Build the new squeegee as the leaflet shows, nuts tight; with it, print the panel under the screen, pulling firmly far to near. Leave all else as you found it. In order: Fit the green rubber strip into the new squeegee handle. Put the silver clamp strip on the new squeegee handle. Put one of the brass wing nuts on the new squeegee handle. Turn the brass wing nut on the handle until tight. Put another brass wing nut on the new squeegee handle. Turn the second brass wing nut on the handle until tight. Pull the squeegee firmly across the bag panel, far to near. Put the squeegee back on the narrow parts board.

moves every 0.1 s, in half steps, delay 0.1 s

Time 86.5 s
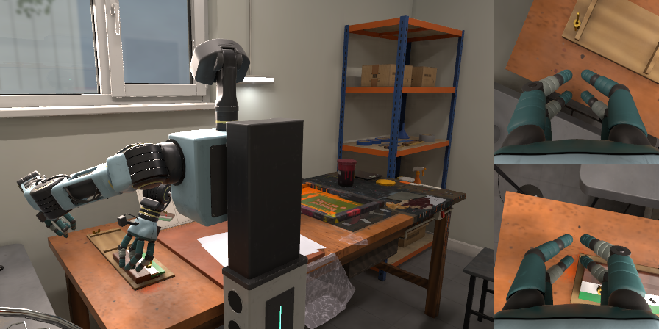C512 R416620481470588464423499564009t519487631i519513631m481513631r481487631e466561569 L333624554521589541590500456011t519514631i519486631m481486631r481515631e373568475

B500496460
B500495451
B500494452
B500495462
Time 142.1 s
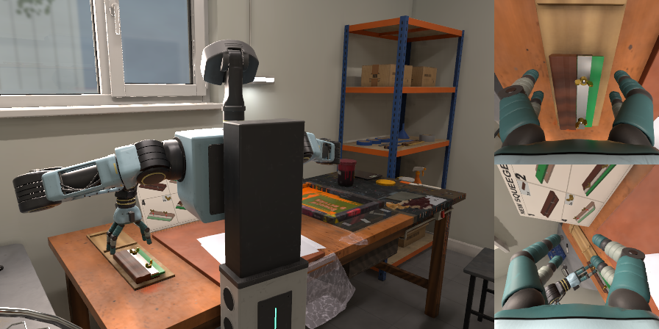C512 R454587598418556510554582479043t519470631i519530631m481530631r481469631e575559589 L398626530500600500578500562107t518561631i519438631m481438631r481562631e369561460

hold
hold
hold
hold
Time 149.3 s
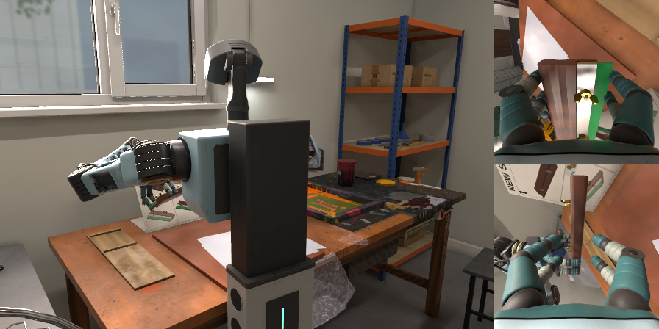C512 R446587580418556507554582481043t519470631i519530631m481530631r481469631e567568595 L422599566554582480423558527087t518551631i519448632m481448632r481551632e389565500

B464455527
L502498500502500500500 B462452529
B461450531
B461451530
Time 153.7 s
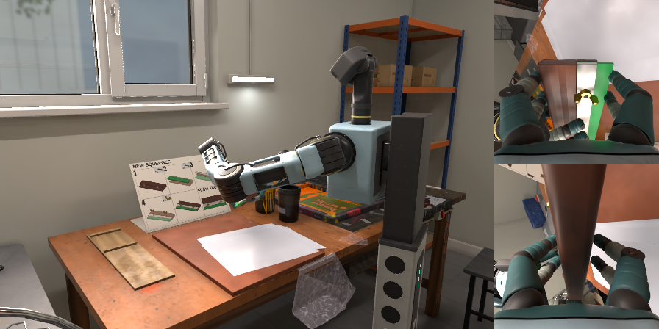C512 R494600591421555473557582502043t519470631i519530631m481530631r481469631e600578650 L495598574557582503418557494087t518551631i519448632m481448632r481551632e488565501

hold
Rt500505500i500495500m500496500r500505500 Lr500445488
Rt500505500i500495500m500496500r500505500
Rt500505500i500495500m500496500r500504500
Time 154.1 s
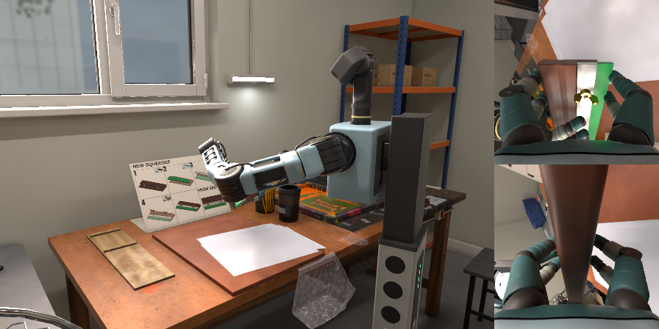C512 R494600591421555473557582502033t519476631i519525631m481527631r481475631e600578650 L495598574557582503418558494087t518551631i519448632m481448632r481551632e488565501

Rt500505500i500495500m500496500r500505500
Rt500505500i500495500m500496500r500505500
Rt500505500i500495500m500496500r500504500
Rt500505500i500495500m500496500r500505500
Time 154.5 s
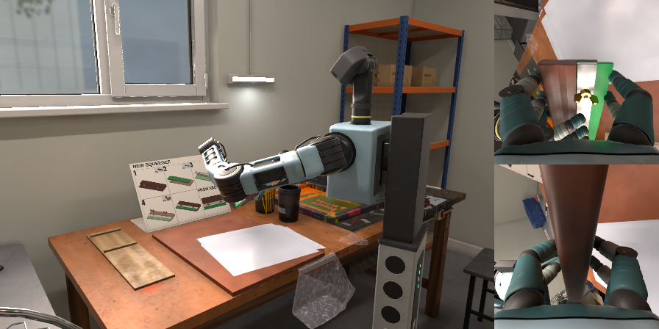C512 R494600591421555473557582502021t519482631i519519631m481522631r481480631e600578650 L495598574557582503418558494087t518551631i519448632m481448632r481551632e488565501

Rt500505500i500495500m500496500r500504500
Rt500505500i500499500m500496500r500504500
Rt500499500m500496501r500499500
Rt500499500m500496501r500499500
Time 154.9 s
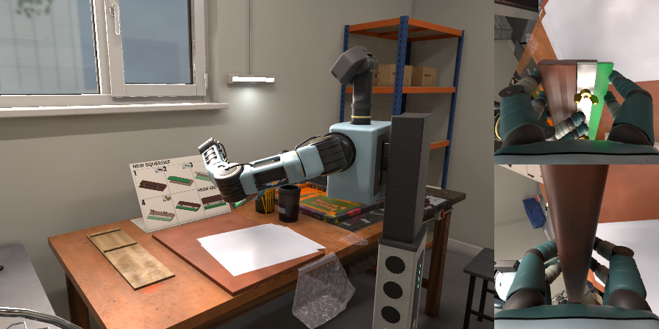C512 R494600591421555473557582502015t519486632i519518632m481518631r481484631e600578650 L495598574557582503418557494087t518551631i519448632m481448632r481551632e488565501

Rt500505498i500493498m500496499r500506498
Rt500517493i500478490m500482491r500522490
Rt500527486i500464478m500466479r500537478
Rt500532479i500455465m500457467r500544466
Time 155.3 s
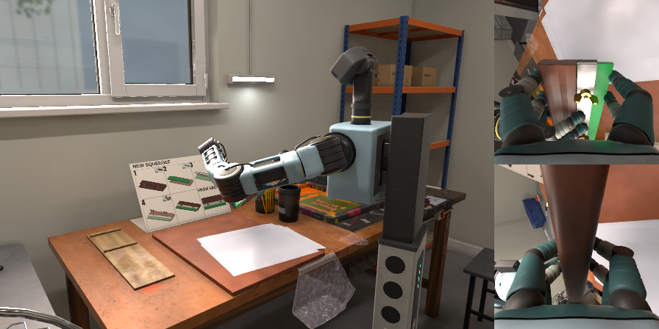C512 R494600591421555473557582502012t519488631i519516631m481515631r481486630e599578650 L495598574557582503418557494087t518551631i519448632m481448632r481551632e488565501

Rr500542467
Rr500541468
hold
hold
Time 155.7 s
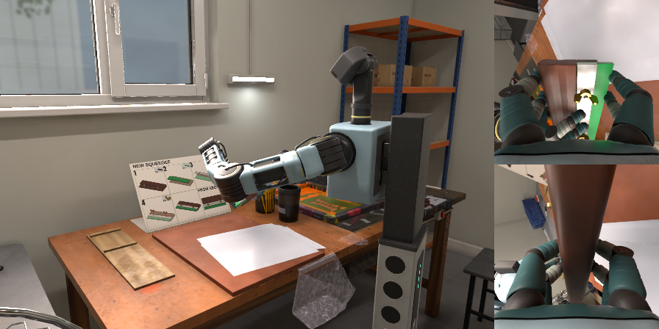C512 R494600591421555473557582502011t519489630i519516631m481515630r481487630e599578650 L495598574557582503418557495087t518551631i519448632m481448632r481551632e488565501

R504498499 L502498498t500480500i500531499m500530499r500471499
Lt500501500i500499500m500499500r500499500
Lt500502500i500498500m500498500r500502500
Lt500504500i500496500m500496500r500504500
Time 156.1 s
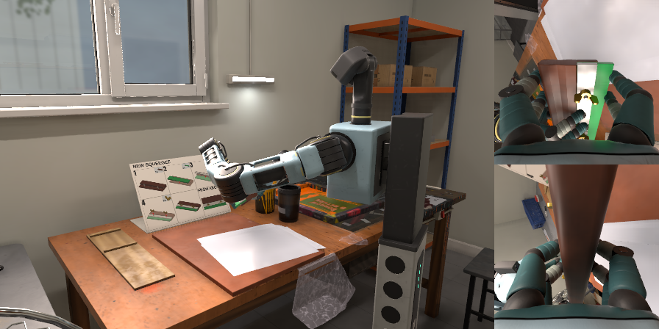C512 R494601591421556473557582502011t519489630i519516631m481515630r481487630e599578650 L495598574557582503418557495089t518552631i519447631m481447632r481552632e488565501

L502500500500500498500t500509500i500493500m500492500r500509500
L502500500t500509500i500492500m500491500r500509500
Lt500505500i500495500m500495500r500505500
Li500499500m500500499r500501499
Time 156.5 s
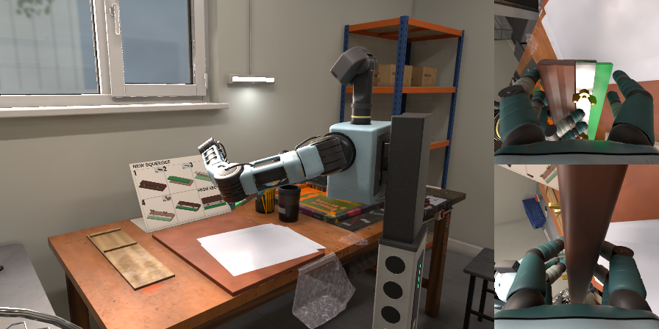C512 R494601591421555473557582502011t519489630i519516631m481515630r481488630e600578650 L495598574558582503419558495108t518562631i519438631m481437632r481562632e488565501

Rt499529481m500457466r500540469 L498490498r500500499
L487478497500500502500e493474504
L477464491e489460498
L469454480m500499500e487450489
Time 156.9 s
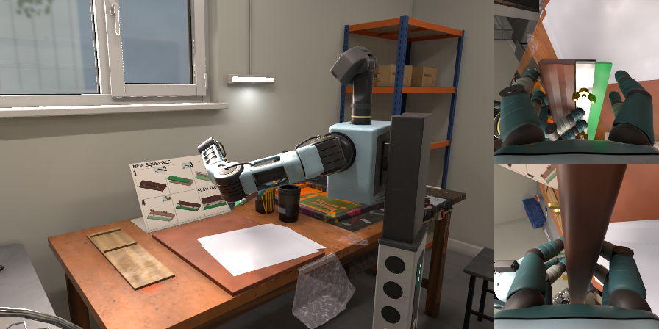C512 R494601591421555473556582502011t518489630i519516631m481515630r481488630e600578650 L494597574558582503418558495108t518562631i519438631m481439631r481562631e487562501

R503498512 L471452472e490456482
R501496533 L476458466e493464477
R500494566 L485470471e495472479
R503492594500502498500 L494484481
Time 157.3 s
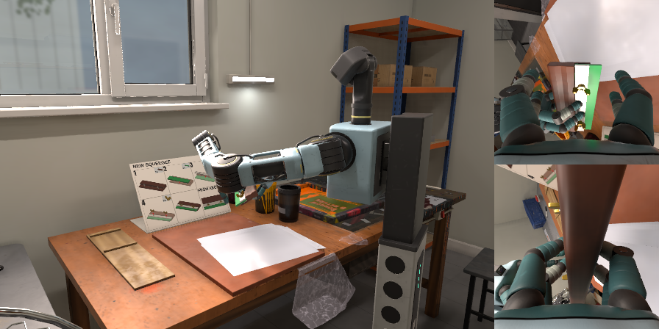C512 R494600594421555473557582502011t518489630i519516631m481515630r481488630e602576651 L489590570557582504418557495108t518562631i519438631m481438631r481562631e485556497

R516480615499506496500 L500494490500500500500
R534462624501512494500e564440539 L502496498
R557444616500518490500
R578426601501522487500
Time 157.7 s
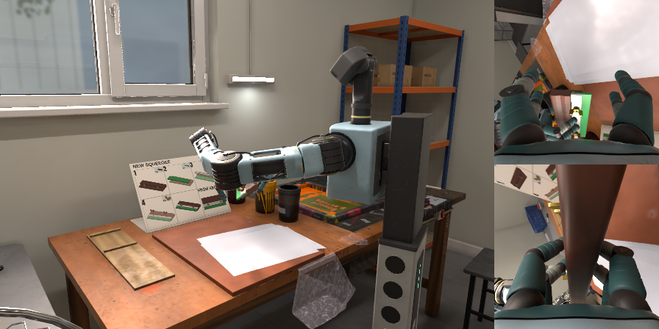C512 R496597612421557476558581500011t518489630i519516631m481515630r481488630e612568657 L488588569557582504418557495108t518562631i519438631m481438631r481562631e485555496

R594420588501526485500
R601422582500528484500
R605436585500530482500
R605448591498530482500
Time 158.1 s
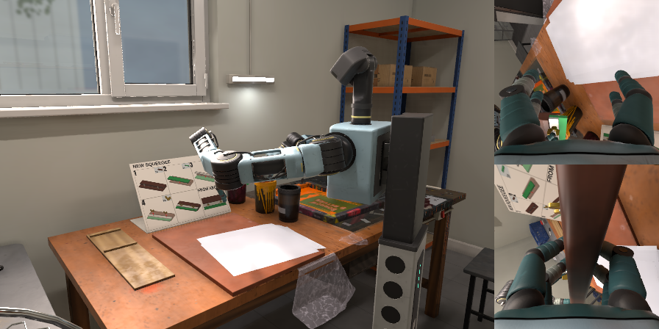C512 R511585628423563487564576491011t518489630i519516631m481515630r481488630e627557660 L488588568557582504418557495108t518562631i519438631m481438631r481562631e485555496

R606464597496532480500
R605478603496532480500
R606490605494532483500t500529482m500457465r500540470
R604496608494532483500
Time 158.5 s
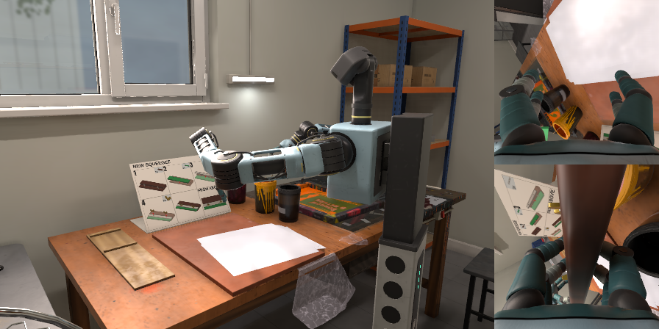C512 R528580644429570499568570478011t518489630i519516631m481515630r481488630e645548657 L488588569557582504418557495108t518562631i519438631m481438631r481562631e485555496

R603500610495534485500
R601504612495534485500
R596514616495534485500
R590526617495532485500
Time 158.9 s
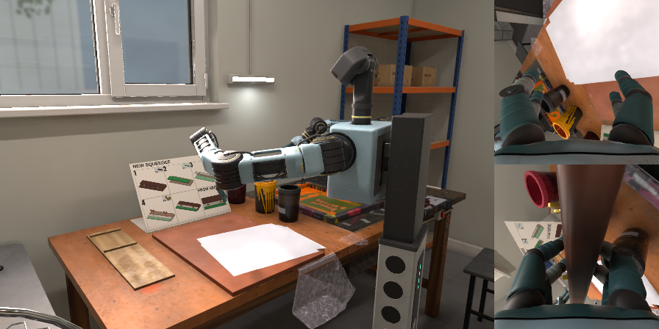C512 R543580660434575508568564465011t519489630i519516631m481515630r481488630e655542651 L488588569557582504418557495108t518562631i519438631m481438631r481562631e485555496

R580540619495532487500
R568552620493530487500
R556566619493528487500
R545578617493526487500
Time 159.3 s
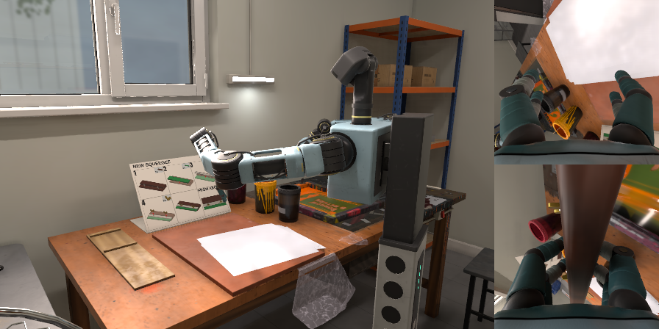C512 R557588682443580516565556449011t519489630i519516631m481515630r481488630e660539648 L488588569557582504418557495108t518562631i519438631m481438631r481562631e485555496

R536586615493524487500
R529592612492524490500i500455464m500457464
R527594611492522490500
R525594611493522489500
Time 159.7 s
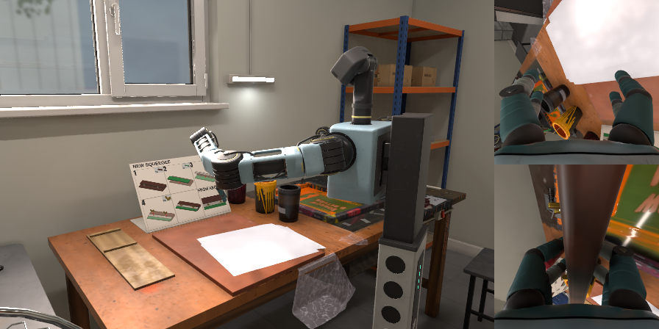C512 R563602702450585518561550438011t519489630i519516631m481515630r481488630e654545652 L488588569557582504418557495108t518562631i519438631m481438631r481562631e485555496

R519596602493520489500
R504594589494516491500e419554531
R491586570496512491500
R483570551498506492500
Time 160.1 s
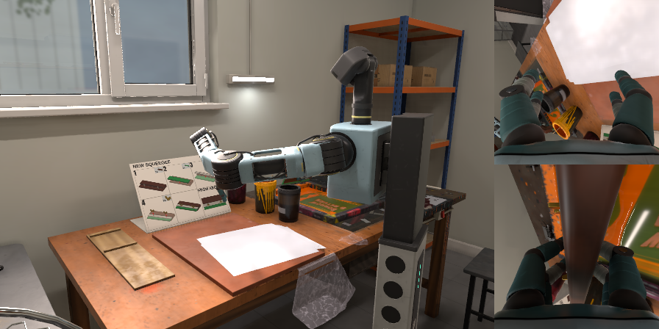C512 R565616717456588519557544430011t519489630i519516631m481515630r481488630e646551656 L488588569557582504418557495108t518562631i519438631m481438631r481562631e485555496

R484550530499504494500
hold
hold
hold
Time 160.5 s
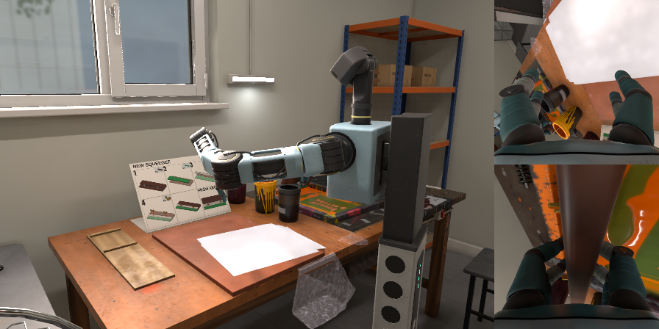C512 R563626724459589518556541428011t519489630i519516631m481515630r481488630e636557658 L488588569557582503418557495108t518562631i519438631m481438631r481562631e485555496

R499498496
Rt500529483m500457463
hold
hold
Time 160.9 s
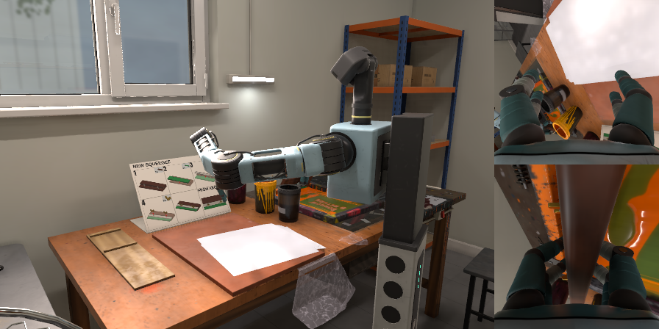C512 R563626725459589519556541428011t519489630i519516631m481515630r481488630e635557659 L488588569557582503418557495108t518562631i519438631m481438631r481562631e485555496

R499494496 L501500496
L501500494
hold
R499494496
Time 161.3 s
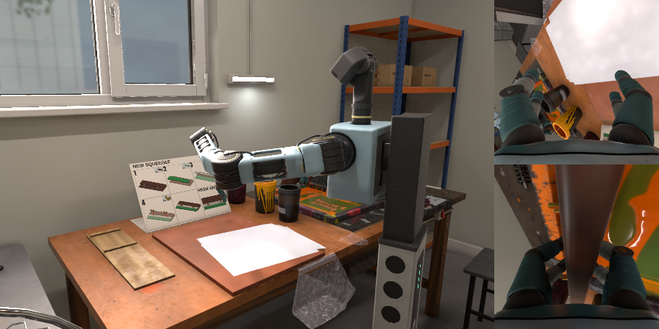C512 R562626724459589519556541428011t519489630i519516631m481515630r481488630e635557659 L488588569557582503418557495108t518562631i519438631m481438631r481562631e485555496

hold
hold
R501504496498500498500
R500512498495500495500
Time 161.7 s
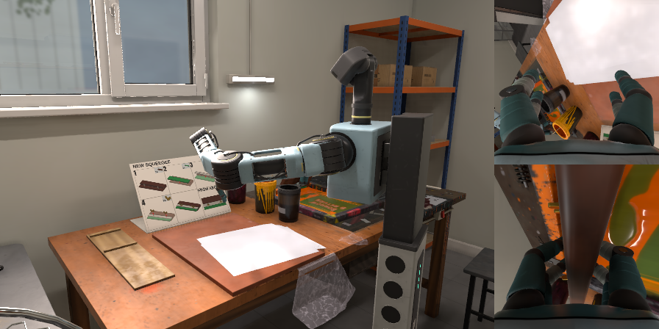C512 R562626724459589519556541428011t519489630i519516631m481515630r481488630e634557659 L488588568557582503418557495108t518562631i519438631m481438631r481562631e485555496

R500518498492500494500
R500520498492500492500
R500520498490500492500
R500518498490500494500t500528483r500540471
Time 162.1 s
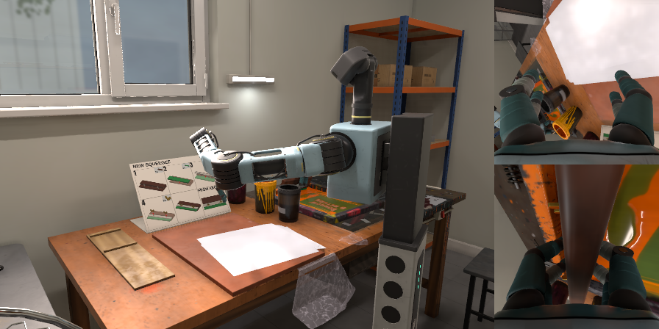C512 R562629725462591515557536426011t519489630i519516631m481515630r481488630e631559659 L488588568557582503418557495108t518562631i519438631m481438631r481562631e485555496

R500512498495500495500
R501504496497500497500
hold
hold
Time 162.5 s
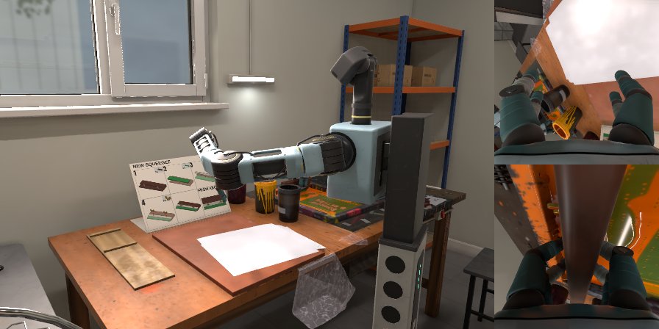C512 R562632725465593512558531425011t519489630i519516631m481515630r481488630e627561659 L488588568557582504418557495108t518562631i519438631m481438631r481562631e485555496

hold
R513508483490500494500
R524512468483500487500
R535516453476500483500
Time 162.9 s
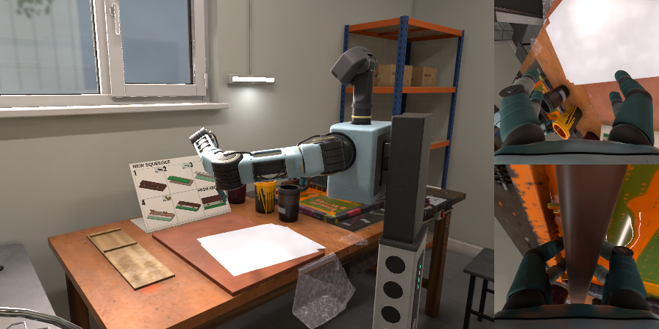C512 R562632724465593511559531425011t519488630i519515631m481515630r481488630e627561659 L488589568557582504418557495108t518562631i519438631m481438631r481562631e485555496

R543520445475500481500 L502498498
R549522438478500483500t500531480i500456466m500458468r500541467
R556522432
R561522427488500491500
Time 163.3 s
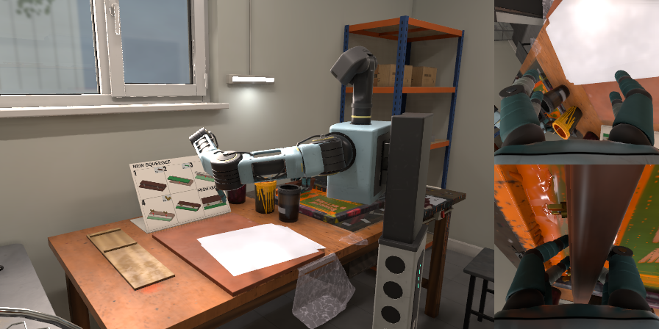C512 R568632716473596501560518422011t519489629i519516631m481516631r481489628e632558659 L488589568557582504418557495108t518562631i519438631m481438631r481562631e485555496

R563520424t500530482i500455465m500456466r500539470
R564520422
R564520422
R564520420
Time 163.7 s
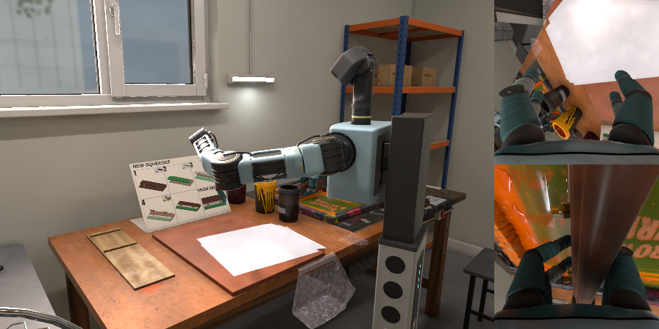C512 R576632706474596501560517422011t519489628i519516631m481516631r481490628e645553656 L488588568557582504418557495108t518562631i519438631m481438631r481562631e485555496

R564520420
R564520420
R566520419
R566520419
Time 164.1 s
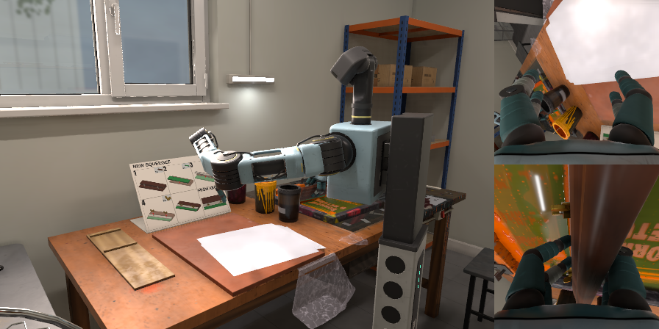C512 R583632697474596501560517422011t519489628i519516631m481516631r481490628e653547653 L488589568557582504418557495108t518562631i519438631m481438631r481562631e485555496

R564520420
R564520420
R564520420
R565520418
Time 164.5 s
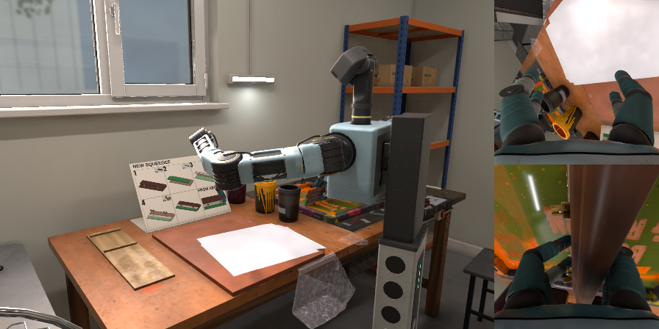C512 R593632685474596501560517422011t518489628i519516631m481516631r481490628e662538646 L488589568557582504418557495108t518562631i519438631m481438631r481562631e485555496

R565520418e526472471
R565520418
R564520420
R564520420
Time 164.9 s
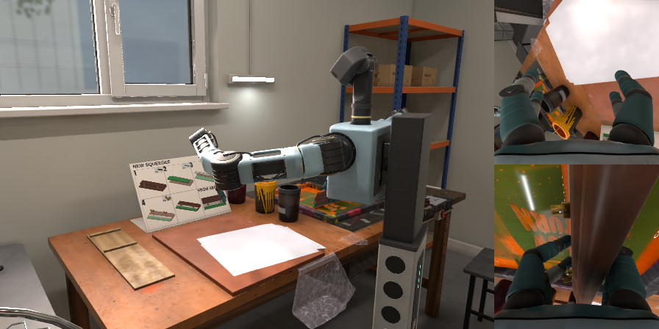C512 R601632674474596501561517422011t518489628i519516631m481516631r481490628e668531640 L488589568557582504418557495108t518562631i519438631m481438631r481562631e485555496

R563520418
R565520418
R563520418
R561520425
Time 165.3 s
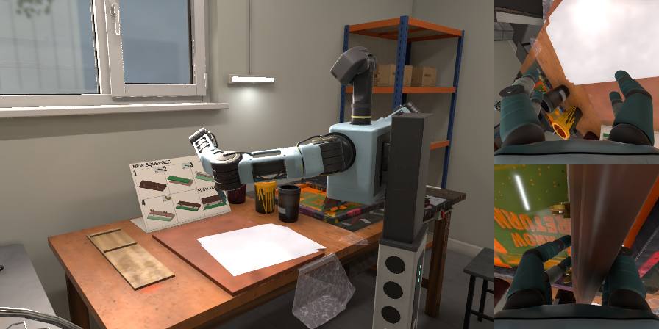C512 R610632663473596501561518422011t518489628i519515631m481516631r481489628e671524633 L488589568557582504418557495108t518562631i519438631m481438631r481562631e485555496

R554520432
R541520448
hold
hold
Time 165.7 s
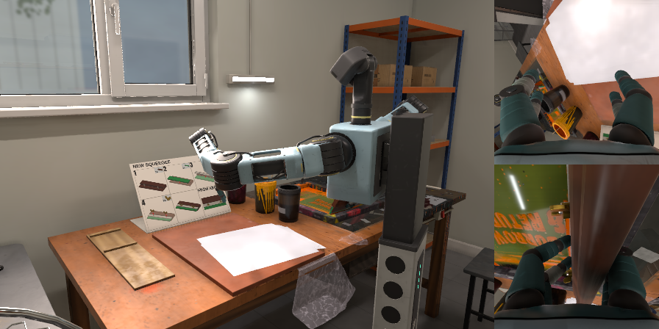C512 R616632655473596501561518422011t518488628i519515631m481516631r481489628e672519629 L488589568557582504418557495108t518562631i519438631m481438631r481562631e485555496

hold
hold
hold
hold
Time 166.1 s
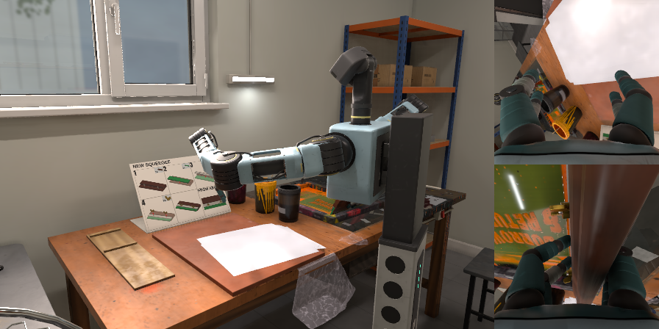C512 R616632654473596501561518422011t518488628i519515631m481516631r481489628e672519629 L487589568557582504418557495108t518562631i519438631m481438631r481562631e485555496

hold
hold
hold
hold
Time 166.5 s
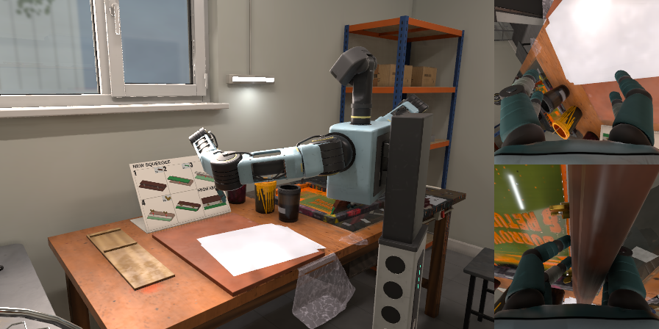C512 R616632654473596501561518423011t518488628i519515631m481516631r481489628e672519629 L488589568557582504418557495108t518562631i519438631m481438631r481562631e485555496

hold
hold
hold
hold
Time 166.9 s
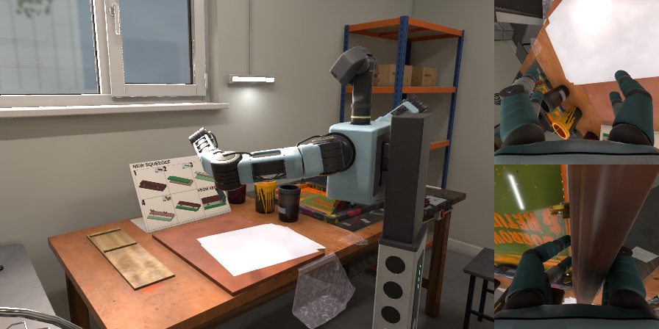C512 R616632654473596501561518423011t518488628i519515631m481516631r481489628e672519629 L488589568557582504418557495108t518562631i519438631m481438631r481562631e485555496

hold
hold
R510506490493500495500
R505494495495500497500e505506497
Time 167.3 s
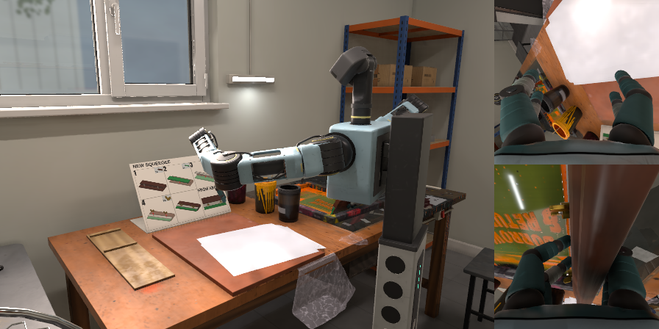C512 R616632654473596501561518423011t518488628i519515631m481516631r481489628e672519629 L488589568557582504418557495108t518562631i519438631m481438631r481562631e485555496

R498482502498500500500
R491470512503500503500
R481458523505500505500
R473452533508500506500
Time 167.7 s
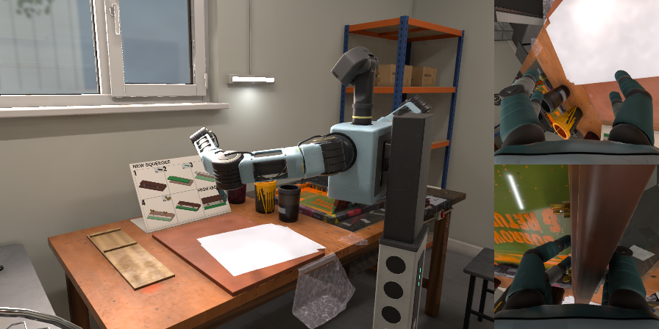C512 R616630655473596501561518423011t519489628i519516632m481516631r481489628e673519626 L488588568557582503418557495108t518562631i519438631m481438631r481562631e485555496

R460446548512500509500
R447436563515500513500
R430426571518498514500
R415416568516494515500
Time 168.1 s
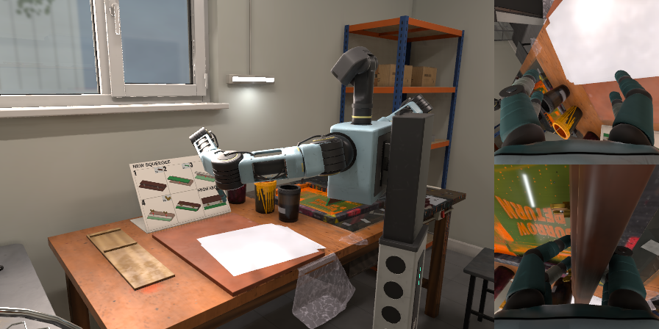C512 R610622662469595506560525424011t519489629i519516632m481516631r481489628e674519625 L488588568557582503418557495108t518562631i519438631m481438631r481562631e485555496

R400410555515490513500e494526528
R388406538513486511500
R382404523511482512500
R379406511508480510500
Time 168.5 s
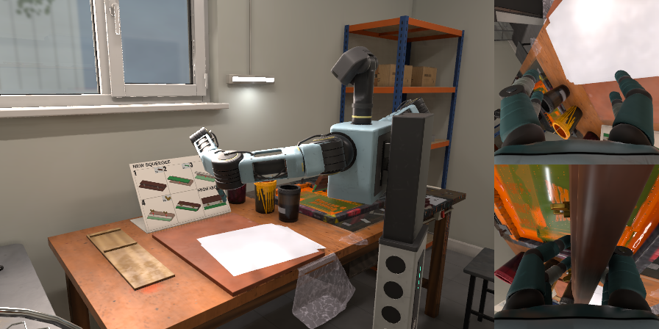C512 R593607673461591512562536430011t519489629i519516632m481516631r481489628e672523631 L488588568557582503418557495108t518562631i519438631m481438631r481562631e485555496

R378406503508478510500
R377408499508478510500
R374414487508476510500
R373422473509474512500
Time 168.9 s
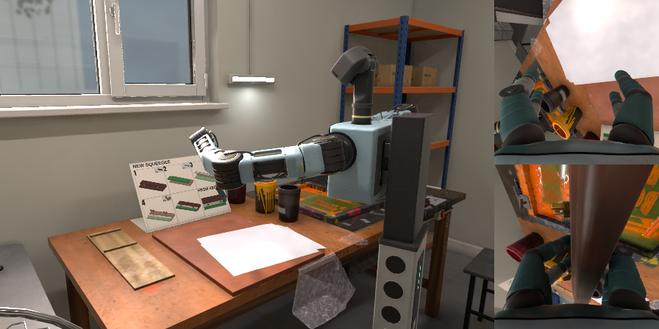C512 R575594674456589511567541439011t519489629i519516632m481516631r481489628e668528638 L488588568557582503418557495108t518562631i519438631m481438631r481562631e485555496

R372434453507470513500
R376446434507468515500
R383462416507468515500
R390474402505468515500
